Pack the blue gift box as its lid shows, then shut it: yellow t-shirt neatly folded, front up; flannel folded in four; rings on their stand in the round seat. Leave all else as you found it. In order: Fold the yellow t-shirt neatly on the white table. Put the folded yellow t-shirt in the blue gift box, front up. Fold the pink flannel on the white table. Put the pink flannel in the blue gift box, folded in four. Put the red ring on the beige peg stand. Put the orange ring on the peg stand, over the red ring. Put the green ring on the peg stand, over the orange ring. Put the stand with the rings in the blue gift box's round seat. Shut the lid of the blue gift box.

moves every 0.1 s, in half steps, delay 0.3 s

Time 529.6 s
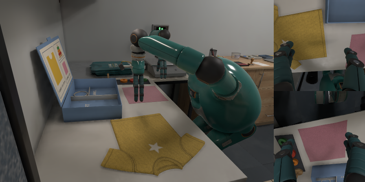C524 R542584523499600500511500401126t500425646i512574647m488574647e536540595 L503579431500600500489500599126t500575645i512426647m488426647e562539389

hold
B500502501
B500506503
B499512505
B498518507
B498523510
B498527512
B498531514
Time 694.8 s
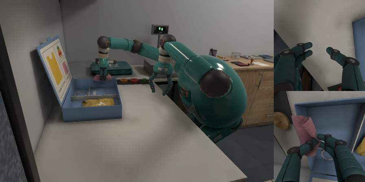C524 R449595515492599514517515403000t500489645i512503646m488502646e499551563 L531584446492600497403492524035t500527645i512474646m488474646e567549383

R505514472505500497500
R504514473504500498500
R504516473504502498500
R505516475504502498500
R505518475504500498500
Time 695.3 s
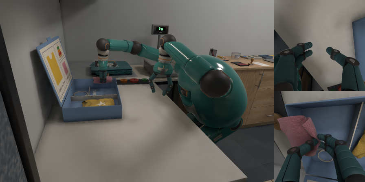C524 R450597509494598517517518403000t500489645i512503646m488502646e499553556 L531584446492600497403492524035t500527645i512474646m488474646e567549383

R505518475
R505520475
R505520475
R504524478
R503526485
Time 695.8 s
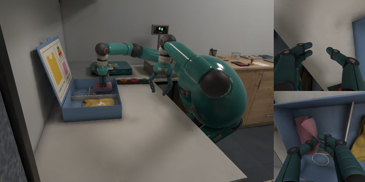C524 R452602502496598520517521404000t500489645i512503646m488502646e499556547 L531584446492600497403492524035t500527645i512474646m488474646e567549383

R502528492
R501526497
R499524498
R500518500e499500503
R500510500
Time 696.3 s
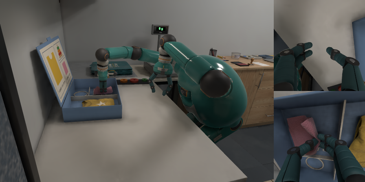C524 R453609497496598520517521404000t500489645i512503646m488502646e499560544 L531584446492600497403492524035t500527645i512474646m488474646e567549383

Rt500529482
hold
hold
R502502499t500526484i500481488m500481488
R503500496t500513493i500495495m500495495
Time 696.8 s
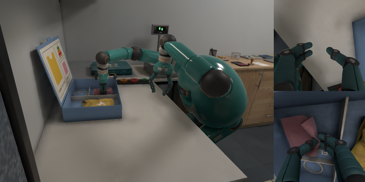C524 R452612497496598520517520404000t500489645i512503646m488502646e499560544 L531584446492600497403492524035t500527645i512474646m488474646e567549383

R502500495t500496499i500511500m500512500
R502498495t500489501i500516501m500517501
R502494495t500487502i500517502m500517502
R501492493t500492502m500512502
R501494490t500498501i500508501m500508501
R501494490i500505500m500506501
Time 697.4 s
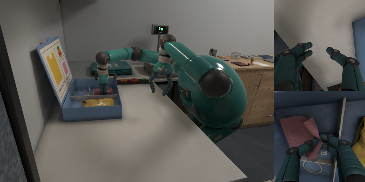C524 R453612496496598520517521404013t500483644i512514646m488513645e499560543 L531584446492600497403492524035t500527645i512474646m488474646e567549383

R502492492
R501492493i500502500
Ri500501500m500501500
Ri500499500
Ri500497500m500499500
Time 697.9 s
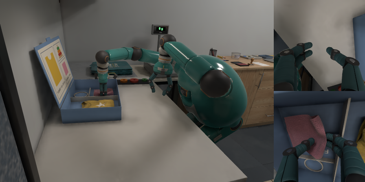C524 R453610494496598520517520404027t500479646i512523647m488523647e500559541 L531584446492600497403492524035t500527645i512474646m488474646e567549383

hold
Rm500497500
hold
R500498500504500500500i500499500
R502494499510500501500
R503492496514500504500
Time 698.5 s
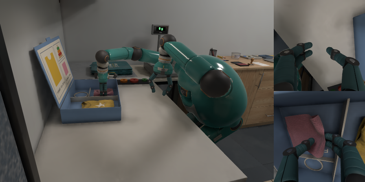C524 R453609493496598520517520404025t500479646i512521647m488522647e500559540 L531584446492600497403492524035t500527645i512474646m488474646e567549383

R502492495515500503500
R501494490513500502500
R501496486510500501500
R501496486508500502500
R502496487508500502500
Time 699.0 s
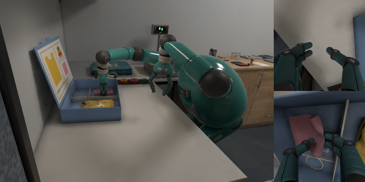C524 R453608493495596529517529406024t500479646i512520647m488520647e502559534 L531584446492600497403492524035t500527645i512474646m488474646e567549383

R503498489
hold
R500500500i500501500
Rm500502500
hold
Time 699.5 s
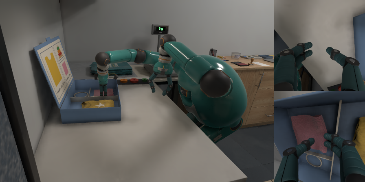C524 R454607490494593536516536408023t500479646i512519646m488519647e506560525 L531584446492600497403492524035t500527645i512474646m488474646e567549383

R500490500498500501500t500492500i500508500m500509500
R501470502492500502500t500484500i500516500m500520500
R499448507483498502500t500477500i500523500m500525500
R500430516477496503500t500474500i500526500m500525500
R503436523477498503500t500481500i500520500m500518500
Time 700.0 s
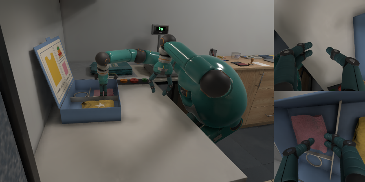C524 R454605490493594535516535408032t500475646i512524647m488524647e506558527 L531584446492600497403492524035t500527645i512474646m488474646e567549383

R509460529482500501500t500489499e489468576
R515478540486500499500e488480584
R525486555487500498500e488486595
R535488570489500497500e492492607
R543490579489500497500
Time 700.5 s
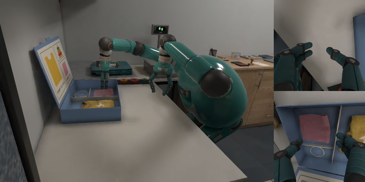C524 R455591495490598517517519403090t500446646i512553647m488553647e502549548 L531584446492600497403492524035t500527645i512474646m488474646e567549383

R546492582489500497500
R547494583491500496500
R547498579492500498500
R544500574494500497500
R543500570495500496500
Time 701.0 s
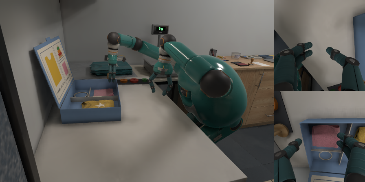C524 R466588514491599506517508402092t500445645i512554647m488554647e502548579 L531584446491600497403492524035t500527645i512474646m488474646e567549383

R543502568497500495500e533502573
R542506566499500494500e536498567
R541506564
R541510564500500496500
R543512563500500496500
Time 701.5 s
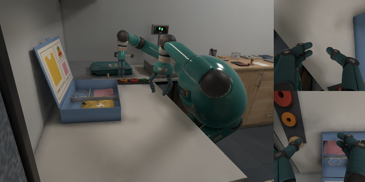C524 R478588534493600501517502402092t500445645i512554647m488554647e511549601 L531584446491600497403492524035t500527645i512474646m488474646e567549383

R544514565500500496500
R544516565500500496500
R545518562500500496500
R545520562500500496500
R540520553500500496500
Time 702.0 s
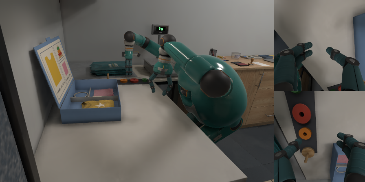C524 R490592552496600501517501402092t500445645i512554647m488554647e524552618 L531584446492600497403492524035t500527645i512474646m488474646e567549383

R532516542498500496500
R521510525
R508504511
hold
hold
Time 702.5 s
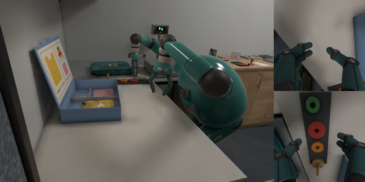C524 R501596566499600500517500402092t500445645i512554647m488554647e537555629 L531584446492600497403492524035t500527645i512474646m488474646e567549383

hold
R498508501t500505500i500496500m500496500
R496516500
R496526500502500499500
R496534500t500503500m500499500
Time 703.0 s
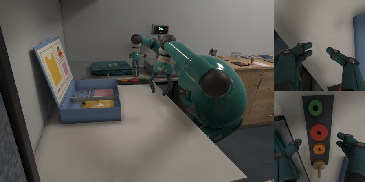C524 R501597566500600500518500402092t500445645i512554647m488554647e537555629 L531584446492600497403492524035t500527645i512474646m488474646e567549383

R496538500t500510500i500493500m500494500
R497536499t500500501i500498500m500498500
R500536500t500507500i500492500m500492500
R500536500t500495500i500503500m500502500
R500530500
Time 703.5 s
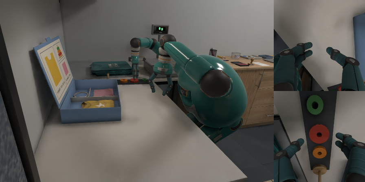C524 R500604566500600501518501402079t500453645i512548647m488549647e537556629 L531584446492600497403492524035t500527645i512474646m488474646e567549383

R500520500
R501510502
hold
hold
hold
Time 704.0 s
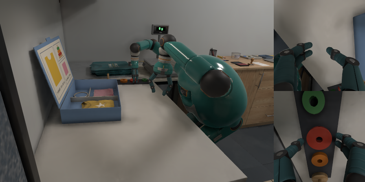C524 R500612566500600501518501402081t500450646i512549647m488549647e537557630 L531584446492600497403492524035t500527645i512474646m488474646e567549383

R499500498
R499502498
R500504500497500499500
R500506500
hold
R500502500
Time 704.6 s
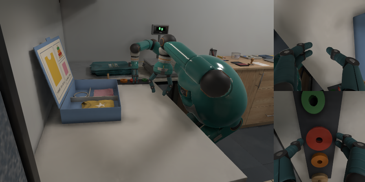C524 R500613566500600500518500402082t500450646i512549647m488549647e537557630 L531584446492600497403492524035t500527645i512474646m488474646e567549383

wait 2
Rt500510500i500492500m500493500
Rt500513500i500488500m500489500
Ri500500499m500489500
Rt500501500i500498500m500499500
Rt500506500i500494500m500494500
Rt500512499i500490500m500490499
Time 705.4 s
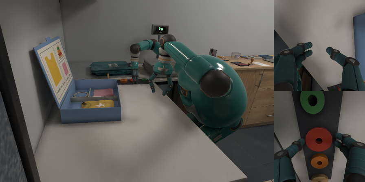C524 R500614566500600500518499402076t500454646i512547647m488546647e538557630 L531584446492600497403492524035t500527645i512474646m488474646e567549383

Rt500513499i500489500m500489499
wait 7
Rt500512499i500491500m500491499
Rt500505500i500495500m500496500
Rt500499500i500501500m500501500
Rt500496500i500502500m500503500
Ri500503500
Rt500495499i500502500
R500500500
R500498500501500502500
R501496502
Rt500501500
hold
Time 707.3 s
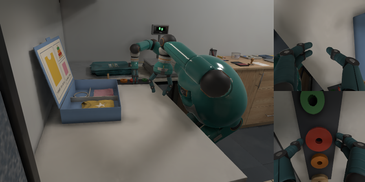C524 R500614566500600500517500402083t500449645i512549647m488549647e538557630 L531584446492600497403492524035t500527645i512474646m488474646e567549383

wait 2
Rt500509501i500492500m500492500
Rt500512501i500488500m500489500
Ri500488500m500489500
Rt500506500i500490500m500490500
Rt500498500i500500499m500495500
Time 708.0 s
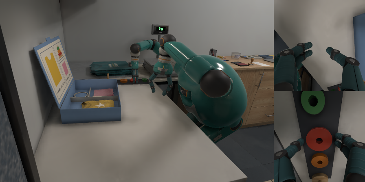C524 R500613566500600500518500402075t500454646i512545647m488545647e538557630 L531584446492600497403492524035t500527645i512474646m488474646e567549383

Rt500502499i500499499m500499499
Rt500509498i500496499m500497499
Rt500515498i500491500m500493499
Rt500514498i500489499m500491499
Rt500514498i500487498m500489498
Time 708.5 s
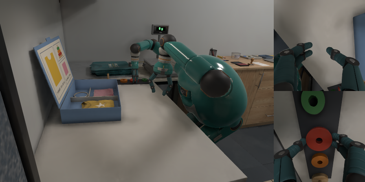C524 R500613566500600500517500402063t500458646i512538646m488537647e538557630 L531584446492600497403492524035t500527645i512474646m488474646e567549383

Ri500487498m500488498
hold
Rm500489499
hold
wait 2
R499486498
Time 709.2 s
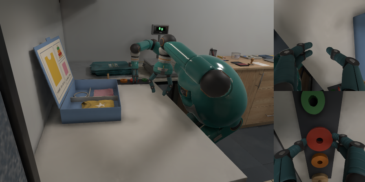C524 R500613566500600500517500402060t500461645i512538646m488537647e538557630 L531584446492600497403492524035t500527645i512474646m488474646e567549383

R497470499
R493458499
R487454498
R474454494
R459458492
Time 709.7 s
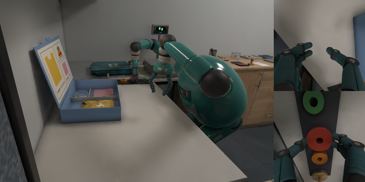C524 R499608566500600500517500402060t500461645i512538646m488537647e538556630 L531584446492600497403492524035t500527645i512474646m488474646e567549383

R448464492
R439472492502500499500e463488470
R436478491e462490468
R441484491
R442492493
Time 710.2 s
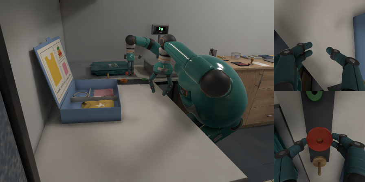C524 R488597565501600500517500402060t500461645i512538646m488537647e529555624 L531584446492600497403492524035t500527645i512474646m488474646e567549383

R441494491
R440496489
R440496489
R441498491
R439500492e474494464
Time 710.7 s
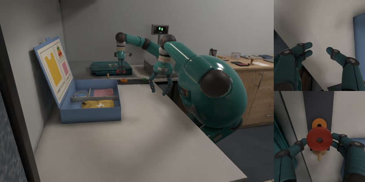C524 R473595563501600500517500402060t500461645i512538646m488537647e521554617 L531584446491600497403492524035t500527645i512474646m488474646e567549383

R439502492e472496461
R443502492
R454506495501500502500
R466504496
R483502498
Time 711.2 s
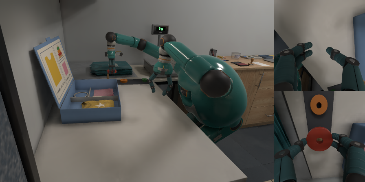C524 R455595560501600500517500402060t500461645i512538646m488537647e511554604 L531584446492600497403492524035t500527645i512474646m488474646e567549383

hold
hold
R500500500
R500504500
R502508499499500503500
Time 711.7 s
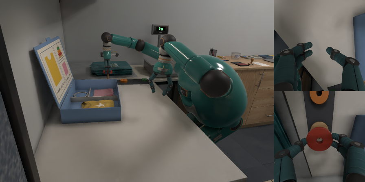C524 R451595560500600500518500402060t500461645i512538646m488537647e509555601 L531584446492600497403492524035t500527645i512474646m488474646e567549383

R503510501
R501510502
R500512500
R500512500
R500510500
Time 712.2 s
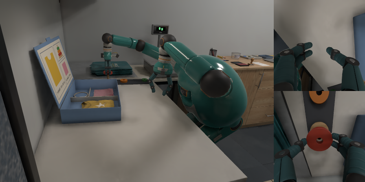C524 R451597560499600500518500402060t500461645i512538646m488537647e510555602 L531584446492600497403492524035t500527645i512474646m488474646e567549383

R500510500
R500510500
R501512502
R500512500
R500510500
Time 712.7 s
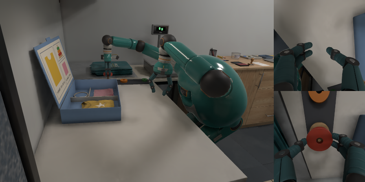C524 R451600560499600500517500402060t500461645i512538646m488537647e510557603 L531584446492600497403492524035t500527645i512474646m488474646e567549383

R500510500
R500510500
R500510500
R500512500
R500512500
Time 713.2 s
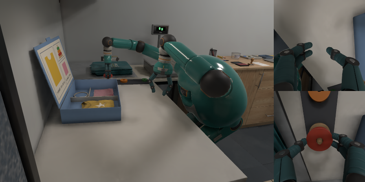C524 R451603560499600500517500402060t500461645i512538646m488537647e510558603 L531584446492600497403492524035t500527645i512474646m488474646e567549383

R500510500
R500510500
R500510500
R500510500
R500512500
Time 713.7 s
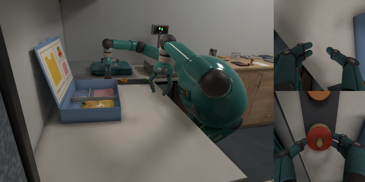C524 R451606560499600500517500402060t500461645i512538646m488537647e510559604 L531584446492600497403492524035t500527645i512474646m488474646e567549383

R500512500
R500512500
R500510500
R500510500
hold
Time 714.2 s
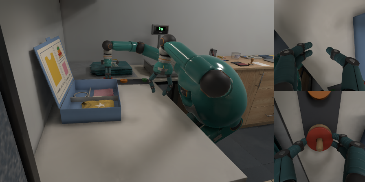C524 R451609560499600500517500402060t500461645i512538646m488537647e510560604 L531584446492600497403492524035t500527645i512474646m488474646e567549383

R500500500
hold
hold
hold
hold
hold
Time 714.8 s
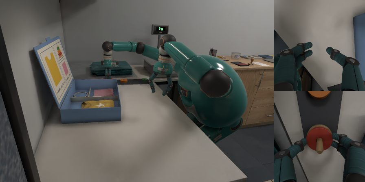C524 R451610560499600500517500402060t500461645i512537646m488537647e510561605 L531584446492600497403492524035t500527645i512474646m488474646e567549383

Rt500512499i500489499m500490499
Rt500506500i500495500m500496500
Rt500499500i500501500m500501500
Rt500499500i500502500m500502500
Rt500498500i500503500m500503500
Rt500497500i500504500m500504500
Rt500494500i500506500m500507500
Rt500495500
Rt500497500
hold
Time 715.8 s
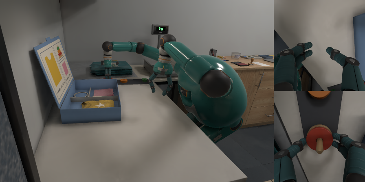C524 R451610560499600500517500402068t500457646i512542646m488541647e510561605 L531584446492600497403492524035t500527645i512474646m488474646e567549383

hold
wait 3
R507490501499500498500
R514480501
R524478503
R536482503
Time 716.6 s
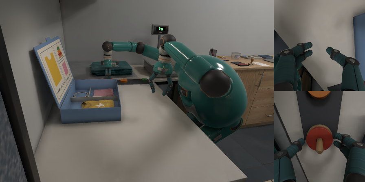C524 R451610560500600500517500402076t500453646i512545646m488546647e510560605 L531584446492600497403492524035t500527645i512474646m488474646e567549383

R547486507
R552490508
R554494507
R554496507
R554500507
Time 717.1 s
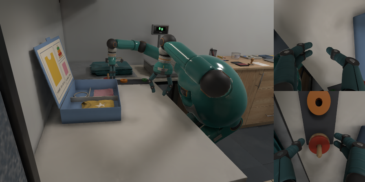C524 R462605561499600500517500402076t500453646i512545646m488546647e515558611 L531584446492600497403492524035t500527645i512474646m488474646e567549383

R557504508
R551506506499500498500
R541510505
R527518504
R517522502
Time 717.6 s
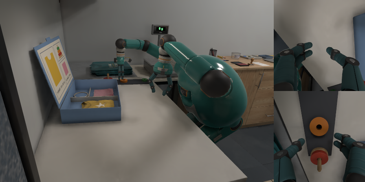C524 R475605563499600500517500402076t500453646i512545646m488546647e522558618 L531584446492600497403492524035t500527645i512474646m488474646e567549383

R507514501501500497500
hold
hold
R500504500t500501500i500499501m500499500
R498508501t500505500i500496500m500496500
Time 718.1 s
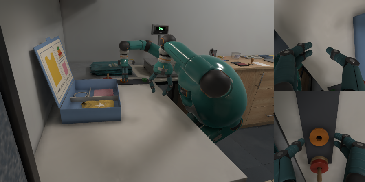C524 R480609563500600500517500402076t500453646i512545646m488546647e525558622 L531584446492600497403492524035t500527645i512474646m488474646e567549383

R498510501t500503500m500497500
R498512501t500503500m500497500
R500512500t500509499i500493500m500493499
R500512500t500502500i500498500m500498500
R498510501i500501500
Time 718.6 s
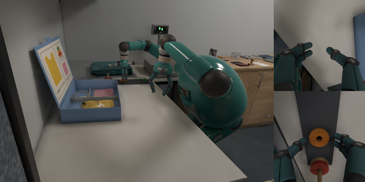C524 R480611563501600500517500402070t500456646i512542646m488543647e525559622 L531584446492600497403492524035t500527645i512474646m488474646e567549383

R498508501i500502500
hold
hold
hold
Rt500508500i500492500m500492500
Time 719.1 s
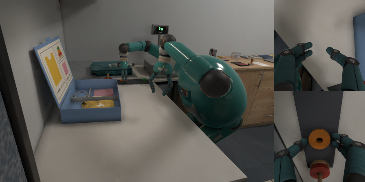C524 R480613564501600500517500402065t500458646i512540646m488540647e525559622 L531584446492600497403492524035t500527645i512474646m488474646e567549383

Rt500512500i500488500m500488500
Rt500512500i500488500m500488500
Rt500503499i500498500m500497499
Rt500507498i500495499m500497499
Rt500513496i500491498m500493498
Rm500492498
Rt500514497i500488498m500490498
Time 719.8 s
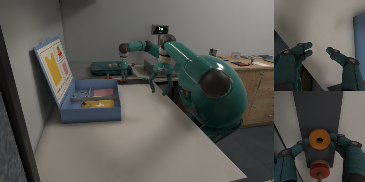C524 R480613564500600500517500402050t500466646i512533647m488532647e525559622 L531584446492600497403492524035t500527645i512474646m488474646e567549383

hold
hold
Rm500490498
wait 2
R500488500
R500476500
R495462498e500486496
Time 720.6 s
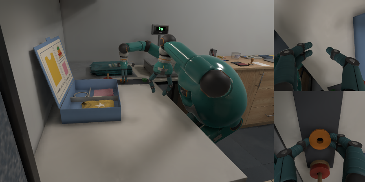C524 R480613564501600500517500402048t500468645i512533647m488532646e525559622 L531584446492600497403492524035t500527645i512474646m488474646e567549383

R490454499
R482452496
R473458496
R461462496501500502500
R455468493
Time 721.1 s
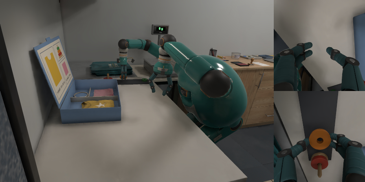C524 R479605563501600500517500402048t500468645i512533647m488532646e525557621 L531584446492600497403492524035t500527645i512474646m488474646e567549383

R452476492
R451484493
R449490494
R449492494
R449496494
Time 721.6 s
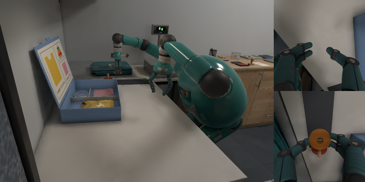C524 R466596561500600500517500402048t500468645i512533647m488532646e517556612 L531584446492600497403492524035t500527645i512474646m488474646e567549383

R449500494
R459506495e482496471
R471508497
R486502499
hold
